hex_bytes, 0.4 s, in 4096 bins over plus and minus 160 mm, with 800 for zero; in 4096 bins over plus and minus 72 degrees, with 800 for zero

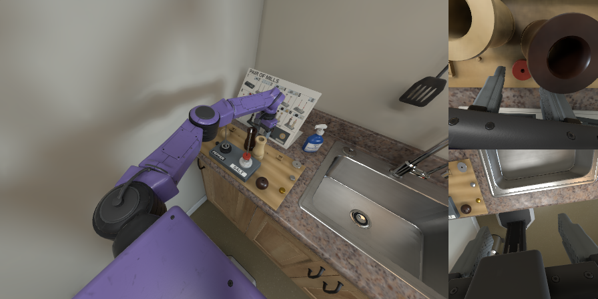R 480 117 170, 0 100 0, 76 0 -66, 94. L 184 535 555, -10 99 -7, -61 0 79, 49. Base. Head 41 49. Camera 603, 0 75 66, 100 0 0

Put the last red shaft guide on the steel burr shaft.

8008008008008008000007E07FC8E88008008007A4800800800800800
